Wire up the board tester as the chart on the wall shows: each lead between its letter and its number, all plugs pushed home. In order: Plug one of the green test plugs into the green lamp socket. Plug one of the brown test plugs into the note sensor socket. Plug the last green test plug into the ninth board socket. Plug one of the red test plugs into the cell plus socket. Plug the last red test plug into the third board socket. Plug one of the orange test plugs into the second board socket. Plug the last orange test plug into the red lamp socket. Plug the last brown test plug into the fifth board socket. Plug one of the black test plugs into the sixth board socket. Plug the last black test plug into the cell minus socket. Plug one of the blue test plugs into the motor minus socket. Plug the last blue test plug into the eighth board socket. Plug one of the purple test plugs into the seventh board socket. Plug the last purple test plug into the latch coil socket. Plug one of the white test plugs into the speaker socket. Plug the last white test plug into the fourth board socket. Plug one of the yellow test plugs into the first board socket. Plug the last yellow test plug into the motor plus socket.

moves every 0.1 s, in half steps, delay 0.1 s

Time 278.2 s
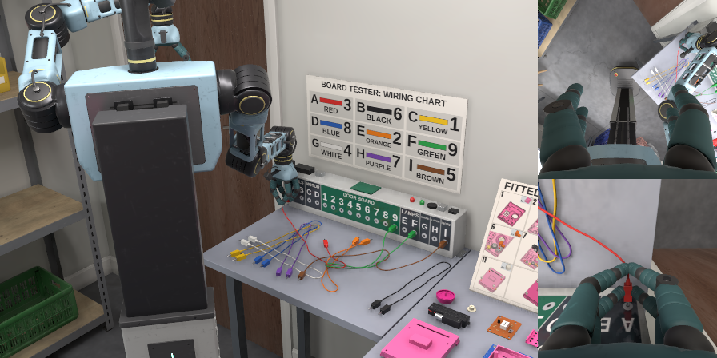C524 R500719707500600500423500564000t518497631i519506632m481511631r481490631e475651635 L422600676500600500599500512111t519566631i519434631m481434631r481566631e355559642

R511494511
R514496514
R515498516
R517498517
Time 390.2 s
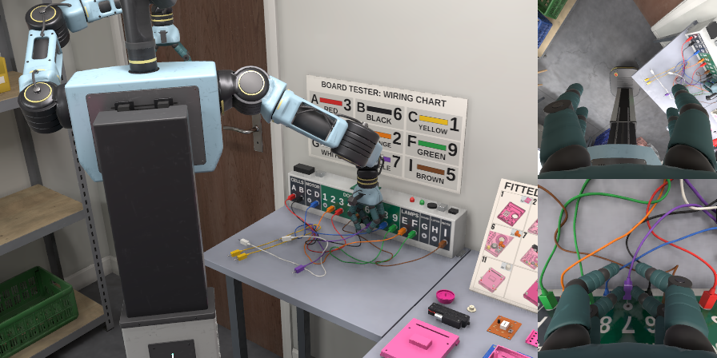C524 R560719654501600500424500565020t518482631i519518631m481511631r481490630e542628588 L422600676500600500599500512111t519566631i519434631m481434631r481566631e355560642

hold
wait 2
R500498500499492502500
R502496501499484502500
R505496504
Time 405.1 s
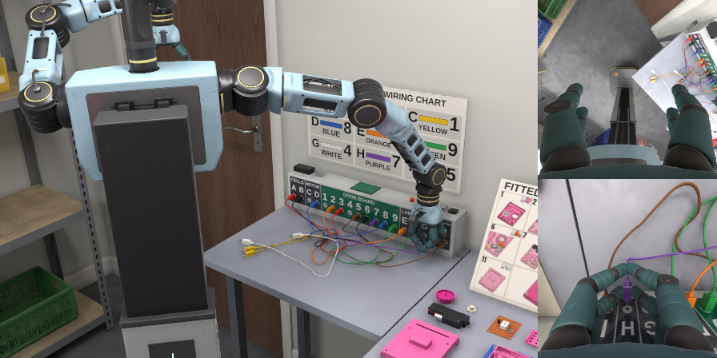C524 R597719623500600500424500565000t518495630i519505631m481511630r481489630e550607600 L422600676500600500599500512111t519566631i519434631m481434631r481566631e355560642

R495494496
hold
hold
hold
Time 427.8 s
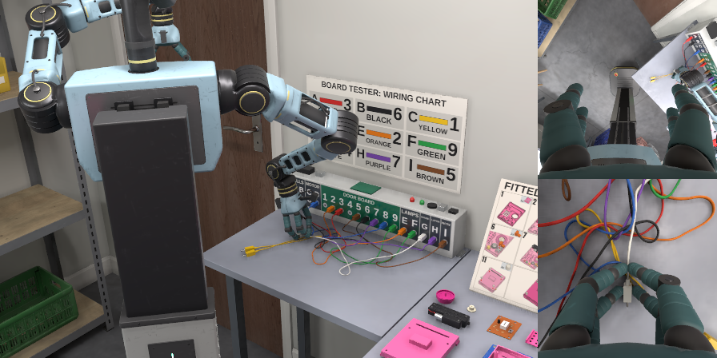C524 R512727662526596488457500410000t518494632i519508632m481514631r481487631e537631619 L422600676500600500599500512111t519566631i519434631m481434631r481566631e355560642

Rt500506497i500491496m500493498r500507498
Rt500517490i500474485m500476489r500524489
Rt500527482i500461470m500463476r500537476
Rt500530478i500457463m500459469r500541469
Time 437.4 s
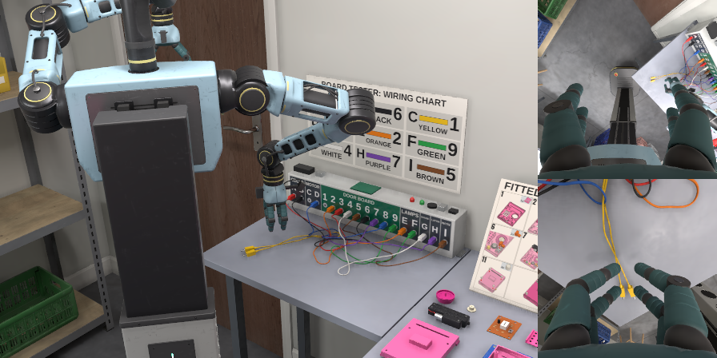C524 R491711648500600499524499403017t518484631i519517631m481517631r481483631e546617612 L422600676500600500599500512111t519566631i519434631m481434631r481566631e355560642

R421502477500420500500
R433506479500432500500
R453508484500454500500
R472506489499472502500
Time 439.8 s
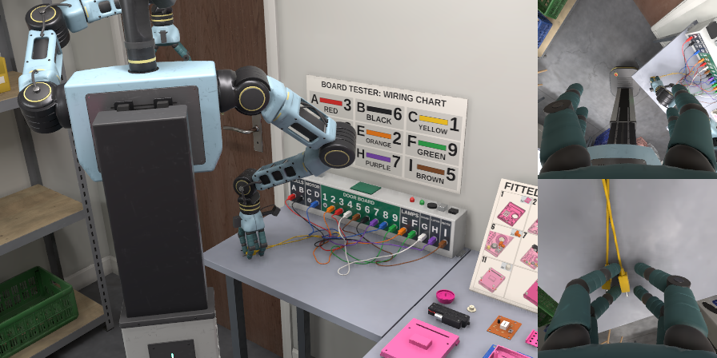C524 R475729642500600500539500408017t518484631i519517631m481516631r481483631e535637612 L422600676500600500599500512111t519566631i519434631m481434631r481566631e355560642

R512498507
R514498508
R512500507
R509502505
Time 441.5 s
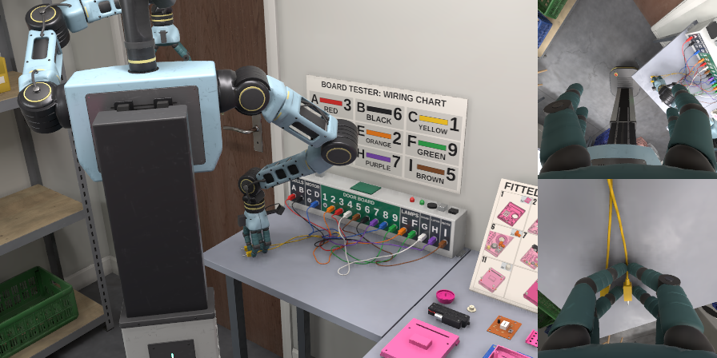C524 R478729644500600500539500408000t518492631i519507632m481514631r481487631e536636612 L422600676500600500599500512111t519566631i519434631m481434631r481566631e355560642

Rt500507499
Rt500508496i500488494m500492497r500508497
Rt500519489i500472483m500475488r500525488
Rt500528481i500459468m500462475r500537475
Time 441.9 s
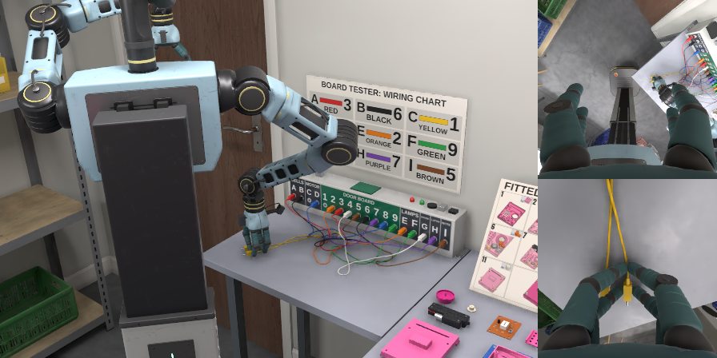C524 R478729644501600500539500408000t518494633i519507633m481513631r481487631e536636612 L422600676500600500599500512111t519566631i519434631m481434631r481566631e355560642

Rt500530479i500457463m500460471r500539471
hold
hold
R499494497
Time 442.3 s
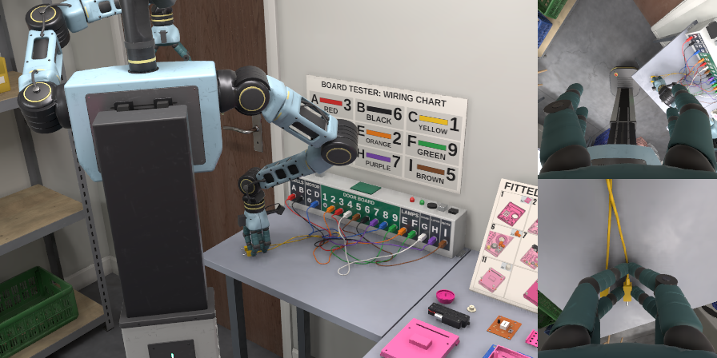C524 R478729644500600500539500408000t518496630i519505632m481511630r481489630e536636612 L422600676500600500599500512111t519566631i519434631m481434631r481566631e355560642

R499484497
R501458498
R502432501500502500500
R507412505500510500500
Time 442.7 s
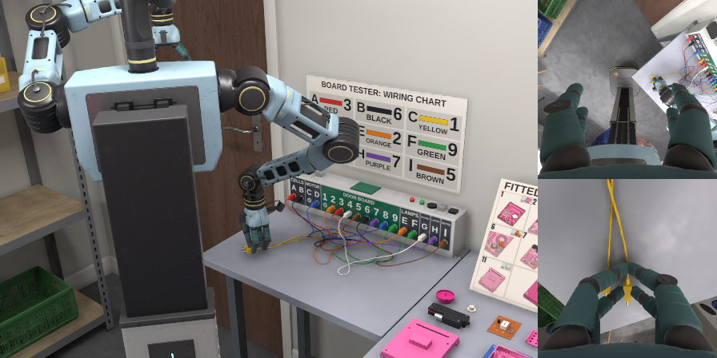C524 R479725644500600500539500408000t518496630i519505632m481511630r481489630e537634612 L422600676500600500599500512111t519566631i519434631m481434631r481566631e355560642

R516408508500524500500
R532426518500546500500
R545450528500566500500
R557476535500582500500
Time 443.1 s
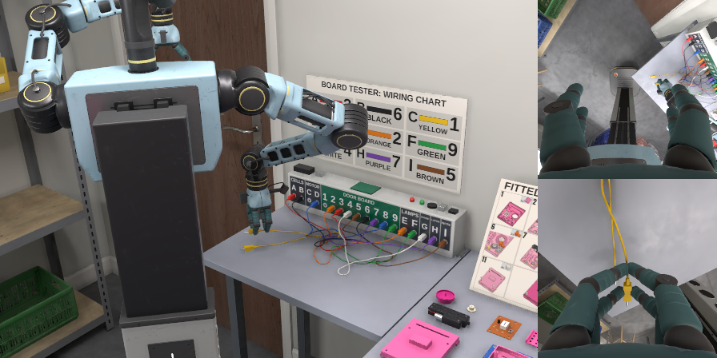C524 R482711646500600501522501403000t518496630i519505632m481511630r481489630e542625612 L422600676500600500599500512111t519566631i519434631m481434631r481566631e355560642

R560490538498590499500
R560496538498594499500
R558498539500594500500
R555498540501594498500
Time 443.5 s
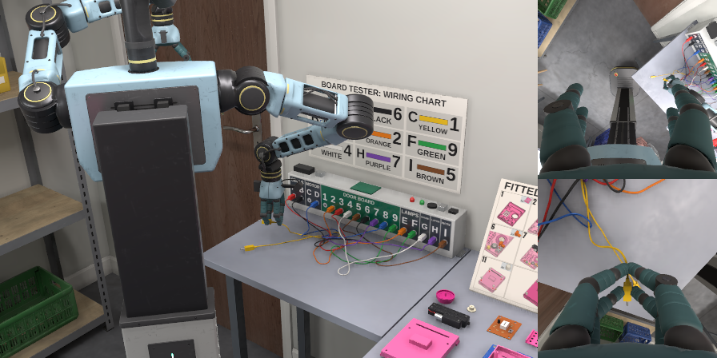C524 R493709653500600500470500405000t518496630i519505632m481511630r481489630e545619611 L422600676500600500599500512111t519566631i519434631m481434631r481566631e355560642

R555498542501594498500e505484504
R554498544501594498500e502490507
R551498545501592498500e502492507
R549498546502592501500
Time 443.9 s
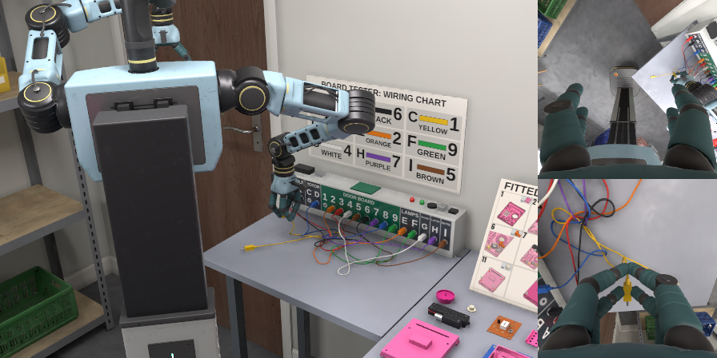C524 R502709660501600499423500436000t518496630i519505632m481511630r481489630e546616612 L422600676500600500599500512111t519566631i519434631m481434631r481566631e355560642

R548498548502594501500
R547498550502594501500
R547498550501594498500
R546498554501594498500
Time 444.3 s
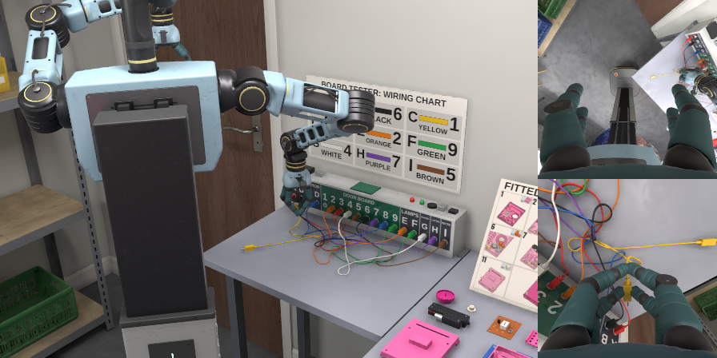C524 R511709669500600499401500486000t518496630i519505632m481511630r481489630e546616612 L422600676500600500599500512111t519566631i519434631m481434631r481566631e355560642

R545498556501594498500
R543500555500590500500
R540502552500584500500
R532512540500568500500
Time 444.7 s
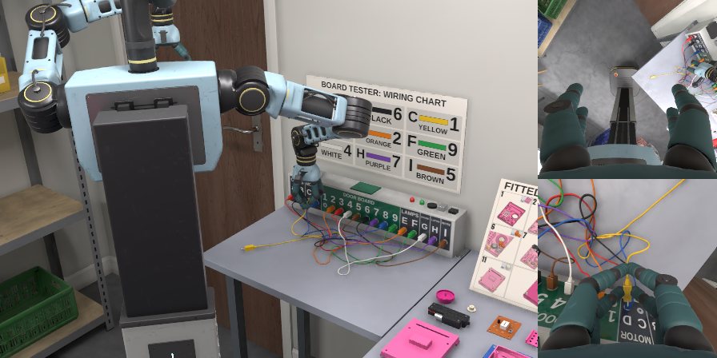C524 R519709679500600499409500540000t518496630i519505632m481511630r481489630e544620615 L422600676500600500599500512111t519566631i519434631m481434631r481566631e355560642

R524524528503548499500
R513538516503526499500
R507546509503512499500
R503540503
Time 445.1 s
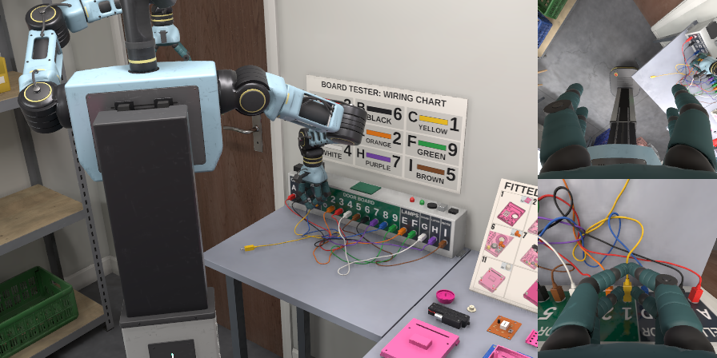C524 R523714684499600499423500564000t518496630i519505632m481511630r481489630e541626617 L422600676500600500599500512111t519566631i519434631m481434631r481566631e355560642

R502526501
hold
R499502497
hold
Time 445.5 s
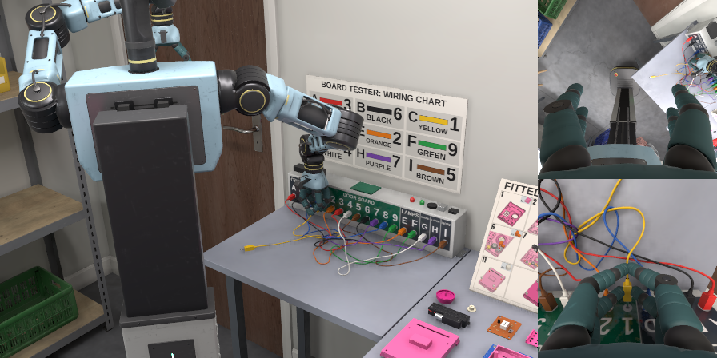C524 R523719685500600499424500565000t518497630i519505632m481511630r481489630e538629618 L422600676500600500599500512111t519566631i519434631m481434631r481566631e355560642

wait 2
R499500502
R501504503501500498500
R504504506
R506500507
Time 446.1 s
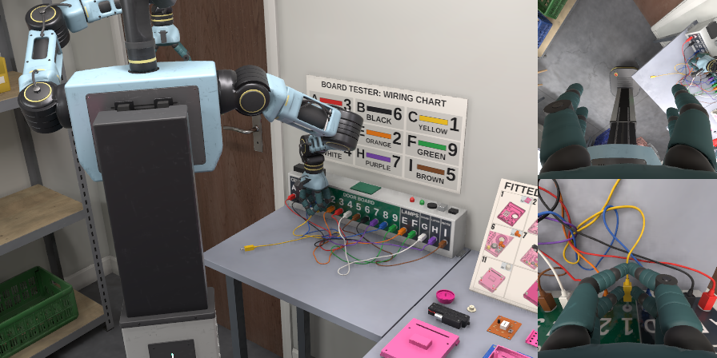C524 R524719685500600500424500565000t518497630i519505632m481511630r481489630e538630618 L422600676500600500599500512111t519566631i519434631m481434631r481566631e355560642

R508496507
R508496507
R509496510
R508496512
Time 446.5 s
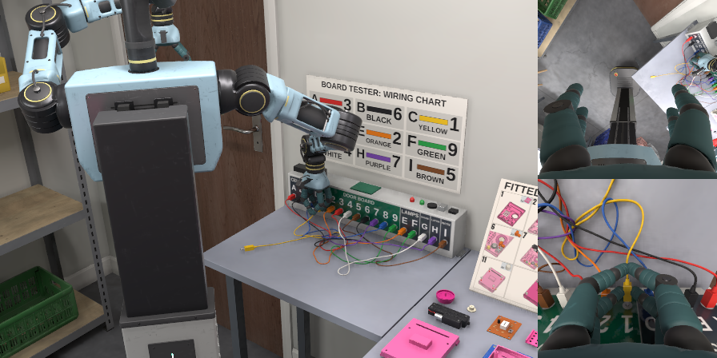C524 R525719687500600499424501565000t518497630i519505632m481511630r481489630e537630619 L422600676500600500599500512111t519566631i519434631m481434631r481566631e355560642

R511496515
R513498516
R515498516
R516498519
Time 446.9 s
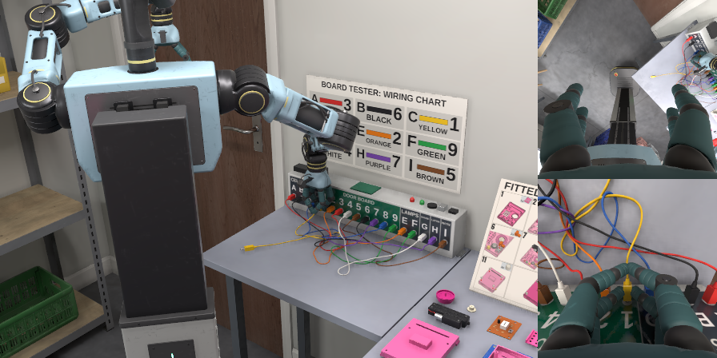C524 R526719688500600499424501565000t518497630i519505632m481511630r481489630e536631620 L422600676500600500599500512111t519566631i519434631m481434631r481566631e355560642

R515498516
hold
hold
hold
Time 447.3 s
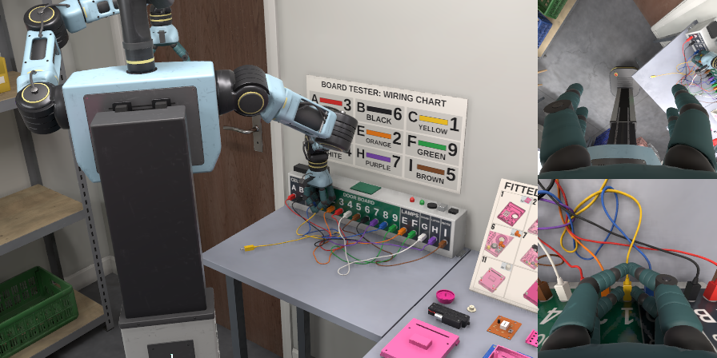C524 R527719689500600499424501565000t518497630i519505632m481511630r481489630e535631621 L422600675500600500599500512111t519566631i519434631m481434631r481566631e355560642

R507498509t500527481i500458464m500462471
R504498506t500519488i500468476m500470481r500530481
R501500503t500501497i500490493m500489495r500511495
R498500499t500489500i500509498m500504500r500496500
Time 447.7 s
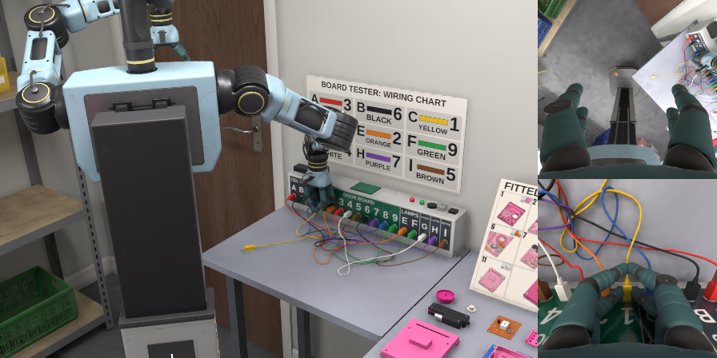C524 R527719689500600499424501565000t518496630i519505632m481511630r481489630e536631621 L422600676500600500599500512111t519566631i519434631m481434631r481566631e355560642

R497500497t500487501i500511500m500506501r500494501
R496498494m500507501r500495501
R495490492t500495501i500506501
R493480491t500499500m500506501r500496501
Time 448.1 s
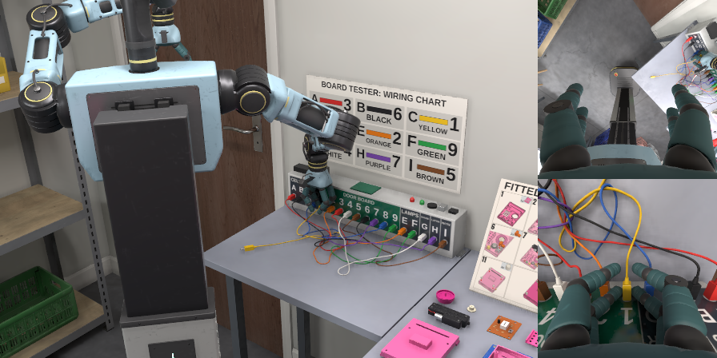C524 R527719689500600500424501565015t518483631i519515631m481514630r481485631e536631621 L423600677500600500599500512111t519566631i519434631m481434631r481566631e355560642

R493466491500498500500
R491456490500494500500m500502501r500499500
R485460484500482500500m500499500r500501500
R476472474500466500500
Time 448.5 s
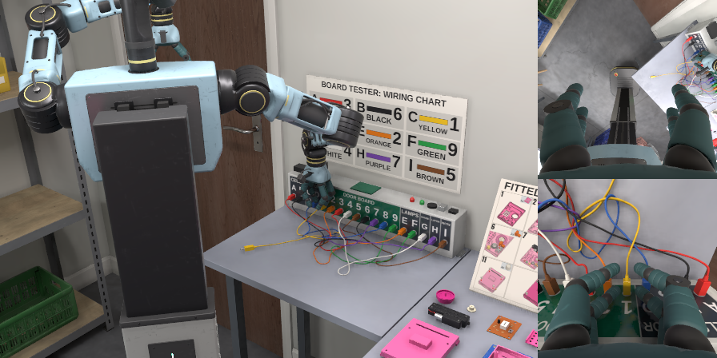C524 R526714688501600500422500563017t518483631i519516631m481519631r481482631e539628619 L422600676500600500599500512111t519566631i519434631m481434631r481566631e355560642

R461486462499444502500m500498500
R450492451499428502500
R441496446500416500500
R438498444500410500500
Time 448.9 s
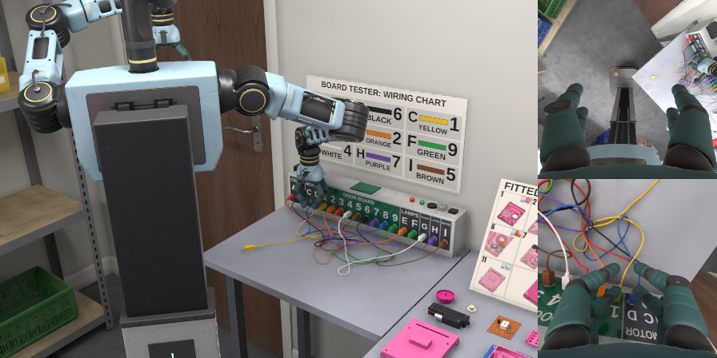C524 R519711682500600500406500534017t518483631i519516631m481517631r481483631e542624616 L422600676500600500599500512111t519566631i519434631m481434631r481566631e355560642

R438500444498408499500
R438498444497408501500
R437498446499408502500
R436498448500408500500
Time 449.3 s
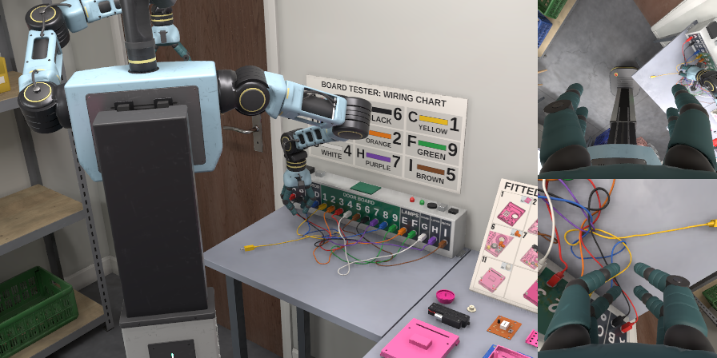C524 R509711672500600500402500480017t518483631i519516631m481517631r481483631e544621614 L422600676500600500599500512111t519566631i519434631m481434631r481566631e355560642

R435498452500410500500
R432498453500410500500
R431500457500410500500
R431500457500408500500
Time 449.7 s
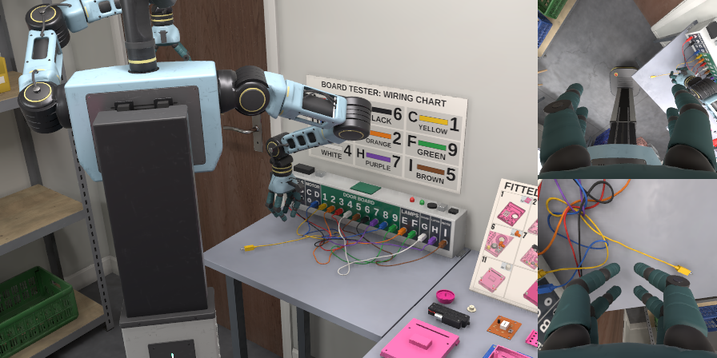C524 R498711664500600501426501432017t518483631i519516631m481517631r481483631e544621614 L422600676500600500599500512111t519566631i519434631m481434631r481566631e355560642

R430500459498408499500
R428498458498408499500
R426498459500410500500
R425498461500412500500
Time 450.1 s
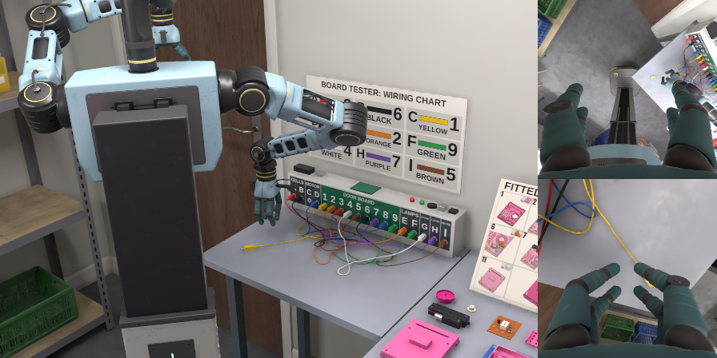C524 R486711657500600500473500404017t518483631i519516631m481517631r481483631e542625615 L422600676500600500599500512111t519566631i519434631m481434631r481566631e355560642

R430502465500420500500
R440504471500434500500
R458506480499454502500
R475506486499474502500
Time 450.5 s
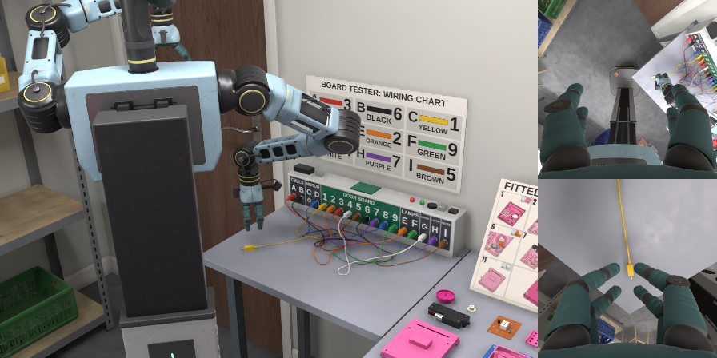C524 R475712652500600500518500402017t518483631i519516631m481517631r481483631e538630617 L422600676500600500599500512111t519566631i519434631m481434631r481566631e355560642

R488504493500488500500
R495502496
hold
hold
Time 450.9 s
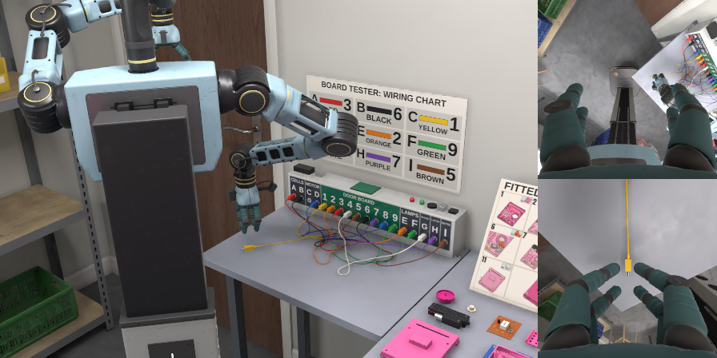C524 R473712651500600500526500404017t518483631i519516631m481517631r481483631e537632617 L422600676500600500599500512111t519566631i519434631m481434631r481566631e355560642

R501506498
R507516498500500500500
R515536501500498500500
R521550501
R519562501500498500500
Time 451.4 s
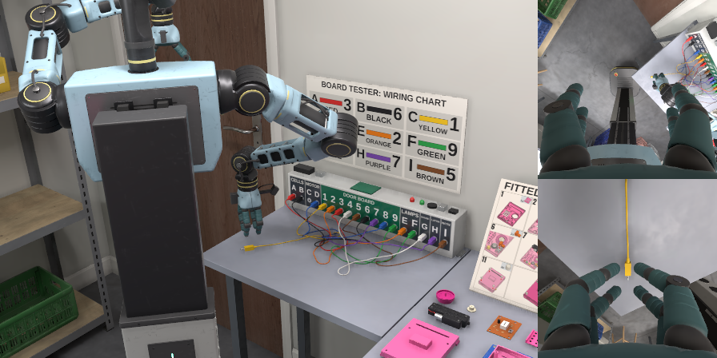C524 R474716651500600500527500404017t518483631i519516631m481517631r481483631e537633617 L422600676500600500599500512111t519566631i519434631m481434631r481566631e355560642

R513562499500498500500
R507554498
R503540499
R499524497
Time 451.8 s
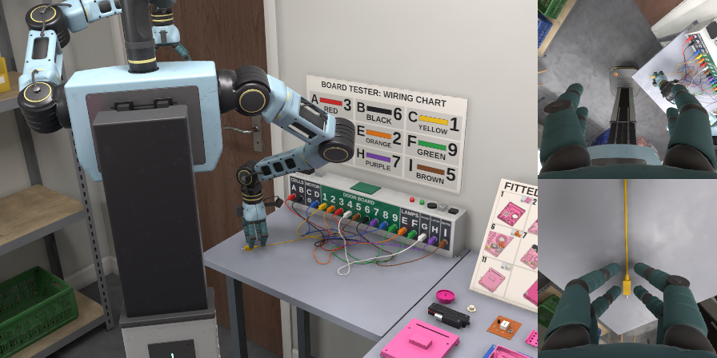C524 R477727651500600499528499404017t518483631i519516631m481517631r481483631e535636616 L422600676500600500599500512111t519566631i519434631m481434631r481566631e355560642

R499512497
hold
hold
R498500499
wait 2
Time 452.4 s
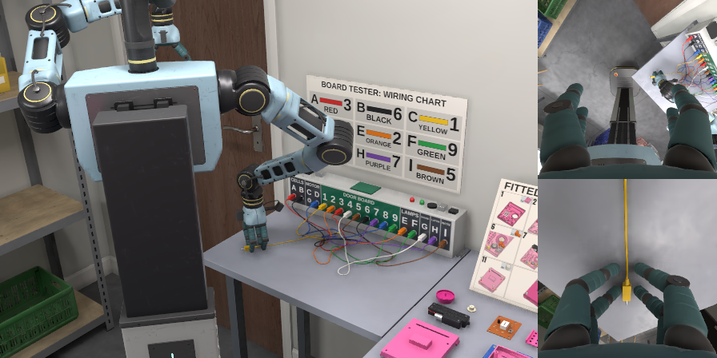C524 R477729651500600500528500404017t518483631i519516631m481517631r481483631e534637616 L422600676500600500599500512111t519566631i519434631m481434631r481566631e355560642

Rt500505500i500494500m500495500r500506500
R499498497
Rt500505500m500494500r500506500
R499498497t500505500i500494500m500497500
Rt500505500i500494499m500500499r500501499
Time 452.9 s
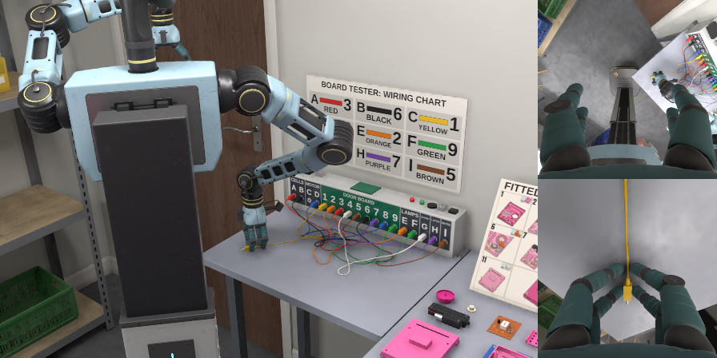C524 R477729651500600500528500404006t518488631i519511631m481513632r481487632e534637616 L422600676500600500599500512111t519566631i519434631m481434631r481566631e355560642

Rt500505500i500494500m500500499
Rt500505500i500495500
Rt500505500i500495500
Rt500506500i500493500
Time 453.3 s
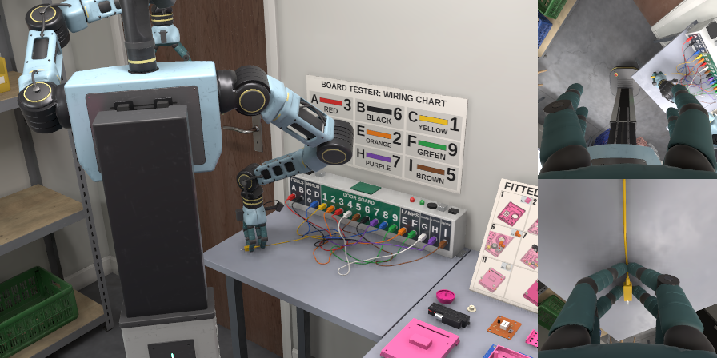C524 R477729651500600500528500404000t518493632i519507632m481514631r481487631e534637616 L422600676500600500599500512111t519566631i519434631m481434631r481566631e355560642

Rt500506499i500495499
Rt500514493i500480489m500482492r500518492
Rt500525484i500465475m500466480r500533480
Rt500531477i500456462m500458469r500541469
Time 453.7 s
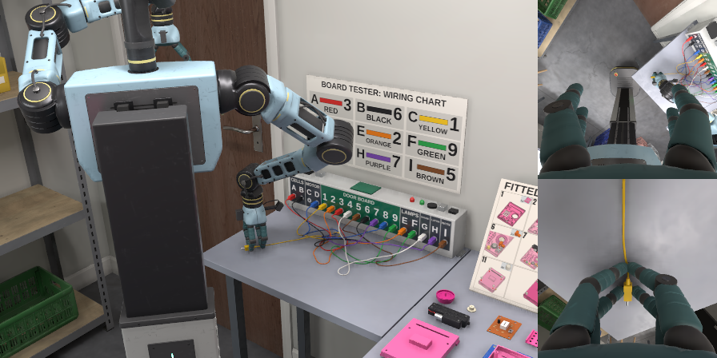C524 R477729651500600500528500404000t519494632i519506633m481512631r481489631e534637616 L422600676500600500599500512111t519566631i519434631m481434631r481566631e355560642

hold
Rt500529479
hold
hold
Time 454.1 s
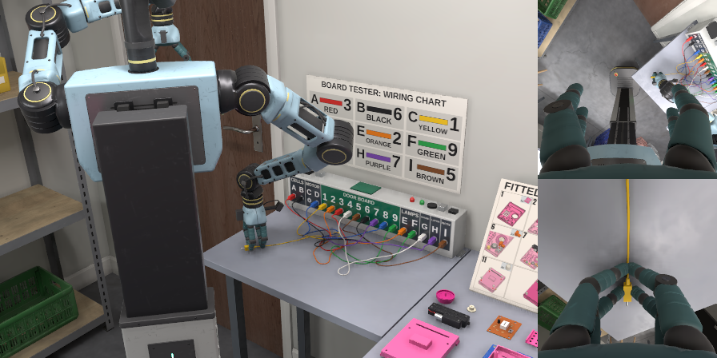C524 R477729651500600500528500404000t519497631i519506632m481511630r481490631e534637616 L422600676500600500599500512111t519566631i519434631m481434631r481566631e355560642

R498492499
R498482499
R498458499
R501432498500502500500
R507414503500512500500
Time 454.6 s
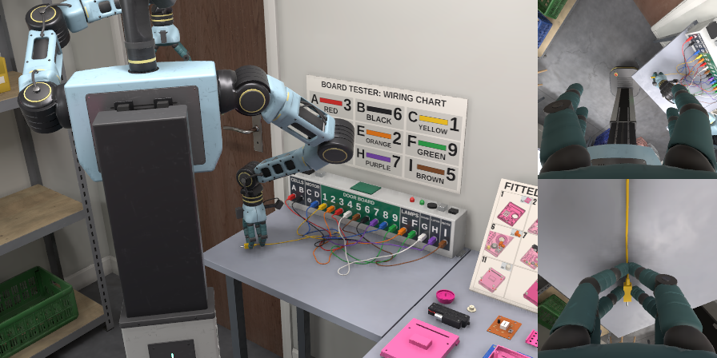C524 R477726651500600500528500404000t519497631i519506632m481511630r481490631e535636616 L422600676500600500599500512111t519566631i519434631m481434631r481566631e355560642

R514410509500524500500
R525428520500544500500
R536452529500562500500
R544476536498578499500e515472501
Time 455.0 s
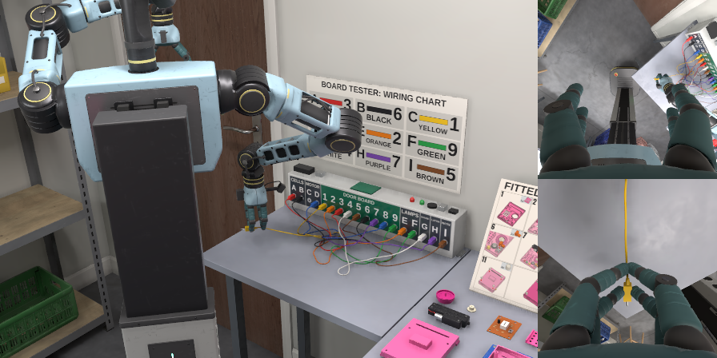C524 R479712653500600501516501401000t519497631i519506632m481511630r481490631e540629616 L422600676500600500599500512111t519566631i519434631m481434631r481566631e355560642

R546488541497586501500
R546496543500590500500
R544498542500590500500
R544498542501590498500
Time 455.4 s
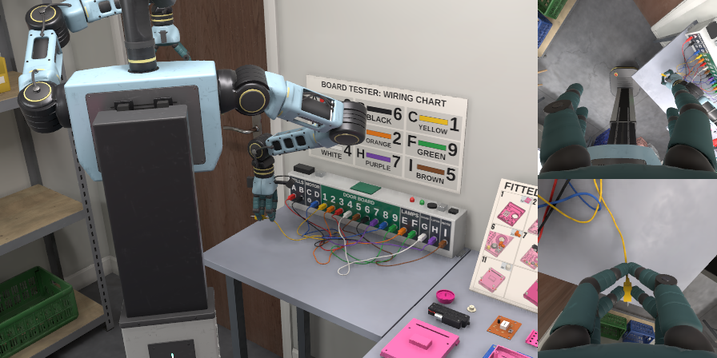C524 R487709660499600500468500405000t519497631i519506632m481511630r481490631e542624616 L422600676500600500599500512111t519566631i519434631m481434631r481566631e355560642

R542498546500590500500
R540498547500590500500
R537498548500590500500
R537498550501588498500
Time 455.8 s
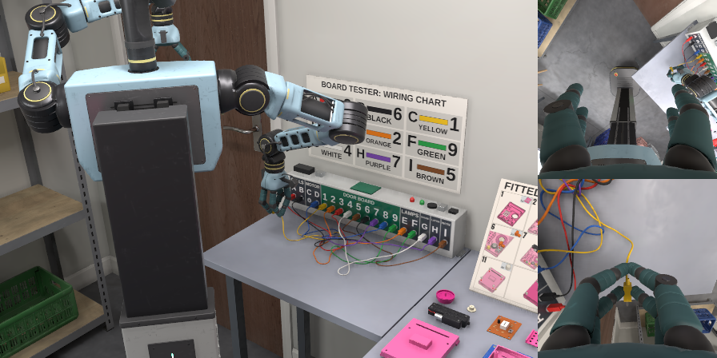C524 R494709668499600500424499435000t519497631i519506632m481511630r481490631e542624616 L422600676500600500599500512111t519566631i519434631m481434631r481566631e355560642

R536498552501588498500
R535498554503590499500
R534498556503590499500
R534498556503590499500
